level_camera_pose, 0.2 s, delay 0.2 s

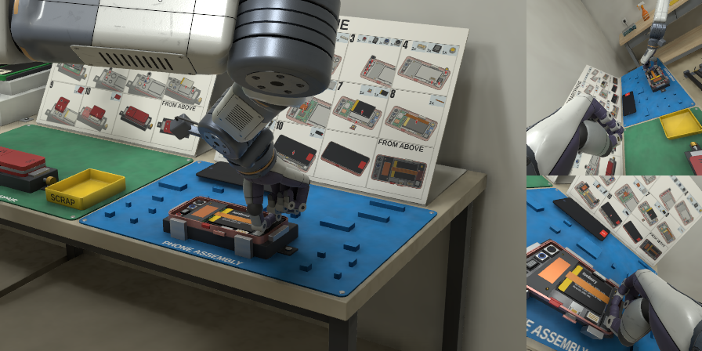R 2 534 1166, 0 100 0, 54 0 84, 0, tips 17 40 106, 19 50 107, 7 44 65, -10 43 58, -22 41 52. L -342 296 1520, 17 98 -11, -94 20 29, 0, tips 14 -39 123, 22 -48 125, 4 -49 124, -12 -51 122, -28 -53 110. Base. Camera 561, 0 36 93, 100 1 0
R501633541500600500554500584000t500500500i500500500m500500500r500500500l500500500 L414574630517598489406520529000t500500500i500500500m500500500r500500500l500500500 B500500500

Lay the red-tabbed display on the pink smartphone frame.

R500630541500600500554500584000t501503499i501497498l501500500 Lt500497499i500498500
